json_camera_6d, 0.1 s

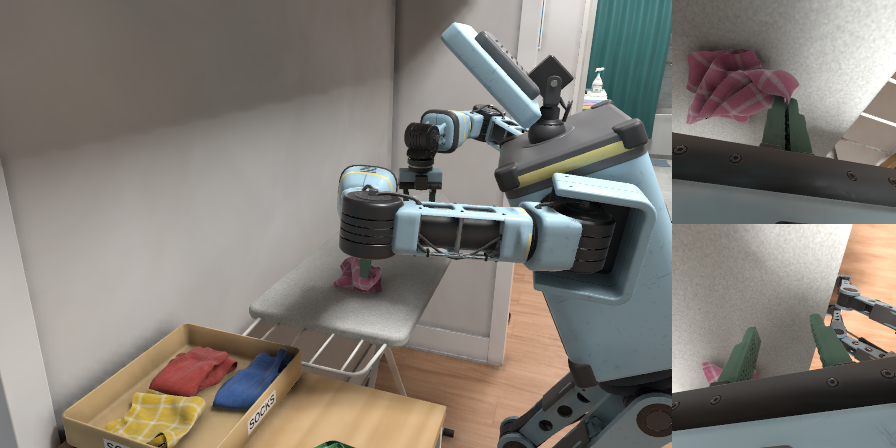R 223 -29 1475, 0 95 32, 100 1 -4, 55. L 66 109 1247, -5 91 42, -30 38 -87, 2. Base. Camera 1466, -1 -95 -33
{"right": {"position": [0.223, -0.029, 1.475], "rotation": [0.043, -0.323, 0.945, 0.999, 0.011, -0.042], "gripper": 0.055}, "left": {"position": [0.066, 0.109, 1.247], "rotation": [0.951, 0.170, -0.257, -0.304, 0.384, -0.872], "gripper": 0.002}, "base": [0.000, 0.000, 0.000]}

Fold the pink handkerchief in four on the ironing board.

{"right": {"position": [0.223, -0.029, 1.475], "rotation": [0.043, -0.323, 0.945, 0.999, 0.010, -0.042], "gripper": 0.055}, "left": {"position": [0.072, 0.120, 1.239], "rotation": [0.952, 0.157, -0.262, -0.303, 0.373, -0.877], "gripper": 0.000}, "base": [0.000, 0.000, 0.000]}
